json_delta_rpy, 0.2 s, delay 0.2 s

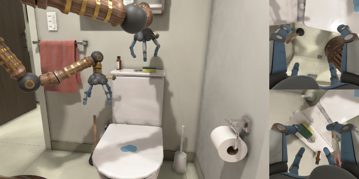R 916 -140 521, 29 14 -95, -61 79 -7, 118, tips 0 -69 179, 69 0 179, 0 69 179, -69 0 179. L 672 65 223, 0 0 -100, 0 -100 0, 195, tips 0 110 179, 110 0 179, 0 -110 179, -110 0 179. Camera -31 -866 592, 73 63 -25, 65 -76 1

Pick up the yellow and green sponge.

{"left": {"position": {"x": -0.1, "y": -0.1, "z": -9.3}}}
